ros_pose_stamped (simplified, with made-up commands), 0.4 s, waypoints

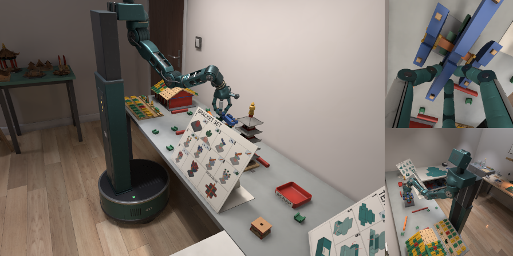R 351 -503 174, 4 -1 -100, -98 20 -4, 21, tips 0 -22 153, 15 8 151, -15 9 151. Base. Camera -503 -1500 729, 50 74 -45, 84 -53 5
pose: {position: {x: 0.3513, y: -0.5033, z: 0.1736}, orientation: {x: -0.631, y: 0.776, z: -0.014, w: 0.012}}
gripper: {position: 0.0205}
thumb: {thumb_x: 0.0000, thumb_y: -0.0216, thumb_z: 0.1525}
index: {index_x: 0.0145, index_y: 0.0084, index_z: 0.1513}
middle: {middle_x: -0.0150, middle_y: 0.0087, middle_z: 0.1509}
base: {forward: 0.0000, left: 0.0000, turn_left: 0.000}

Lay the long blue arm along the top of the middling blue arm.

pose: {position: {x: 0.3512, y: -0.5030, z: 0.1714}, orientation: {x: -0.631, y: 0.776, z: -0.017, w: 0.009}}
gripper: {position: 0.0055}
thumb: {thumb_x: 0.0000, thumb_y: -0.0118, thumb_z: 0.1486}
index: {index_x: 0.0134, index_y: 0.0023, index_z: 0.1501}
middle: {middle_x: -0.0149, middle_y: 0.0036, middle_z: 0.1498}
